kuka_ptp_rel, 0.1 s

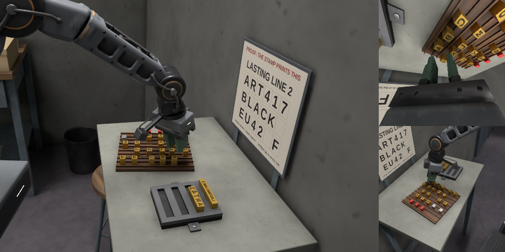R joints -21 35 91 10 42 -35, 562 216 932, 17 19 -97, -75 66 -1, 23. Torso joints 477. Camera 512 -533 1369, 9 89 -45, 99 -6 8

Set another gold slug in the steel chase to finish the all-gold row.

PTP_REL {A1 -1.58, A2 -0.23, A3 0.35, A4 -2.36, A5 -1.19, A6 7.34}
